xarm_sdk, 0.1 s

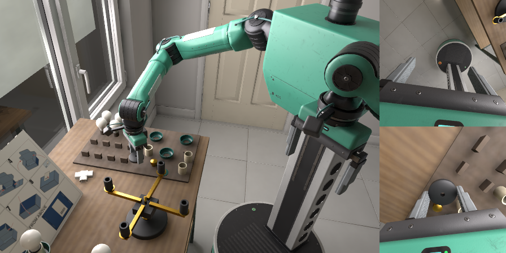R 547 -336 70, 0 0 -100, 0 -100 0, 56. L 410 252 443, 0 0 -100, 0 -100 0, 110. Base. Camera 850 454 840, -45 -66 -60, -84 54 4
right.set_servo_cartesian([546.5, -335.6, 70.1, 179.9, 0.0, 0.2])
right.set_gripper_position(431)
left.set_servo_cartesian([410.5, 252.0, 443.3, -179.9, 0.1, 0.0])
left.set_gripper_position(850)
base.move(0.0, 0.0, 0.0)

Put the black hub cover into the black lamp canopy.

right.set_servo_cartesian([560.8, -293.0, 98.1, 179.9, 0.2, 0.2])
right.set_gripper_position(393)
left.set_servo_cartesian([411.2, 252.7, 442.9, -180.0, 0.2, 0.0])
base.move(-0.1, -0.1, 0.0)
